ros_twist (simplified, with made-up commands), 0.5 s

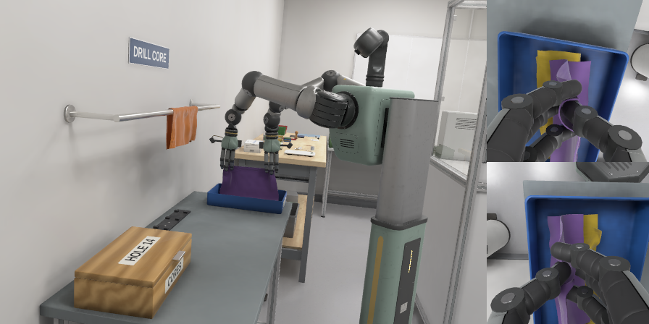R 524 19 166, -7 -5 -100, -68 73 1, 0, tips 0 -6 145, 23 -6 143, 0 9 150, -23 -3 144. L 675 161 163, 2 5 -100, 67 -74 -3, 0, tips 0 4 144, 23 3 144, 0 -11 149, -23 7 143. Base. Camera -824 1421 534, 73 -66 -17, -66 -75 7

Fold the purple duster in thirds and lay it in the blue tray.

right_twist: {linear: {x: 0.032, y: -0.033, z: -0.035}, angular: {x: -0.04, y: -0.04, z: -0.01}}
right_gripper: {position: 0.000}
right_thumb: {thumb_x: 0.000, thumb_y: 0.000, thumb_z: 0.000}
right_index: {index_x: 0.000, index_y: 0.000, index_z: 0.000}
right_middle: {middle_x: 0.000, middle_y: 0.000, middle_z: 0.000}
right_ring: {ring_x: 0.000, ring_y: 0.000, ring_z: 0.000}
left_twist: {linear: {x: 0.032, y: -0.035, z: -0.037}, angular: {x: -0.03, y: -0.02, z: 0.00}}
left_gripper: {position: 0.000}
left_thumb: {thumb_x: 0.000, thumb_y: 0.000, thumb_z: 0.000}
left_index: {index_x: 0.000, index_y: 0.000, index_z: 0.000}
left_middle: {middle_x: 0.000, middle_y: 0.000, middle_z: 0.000}
left_ring: {ring_x: 0.000, ring_y: 0.000, ring_z: 0.000}
cmd_vel: {linear: {x: 0.000, y: 0.000}, angular: {z: 0.000}}
